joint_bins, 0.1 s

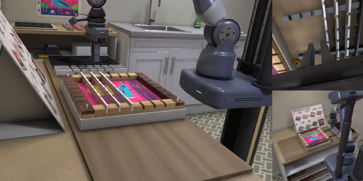R joints 15 41 81 0 58 -26, 526 -126 91, -1 0 -100, 18 -98 -1, 16. Torso joints 534. Base. Camera 740 858 329, -35 -87 -34, -94 34 9

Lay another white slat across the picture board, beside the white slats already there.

131 131 126 128 127 131 37 128 128 128 128
